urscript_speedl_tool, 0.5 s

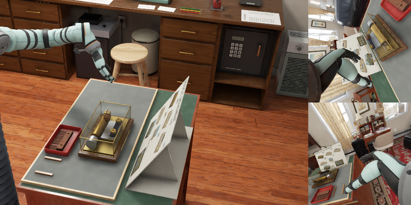R -532 815 825, 50 41 76, 80 10 -59, 81, tips 13 -10 103, 18 89 104, 3 90 105. L -155 858 1391, 55 81 21, -24 -9 97, 70, tips 12 2 104, 18 -81 106, 3 -80 105. Base. Camera 1894, 2 58 81, 100 -4 0

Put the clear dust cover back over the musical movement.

halt
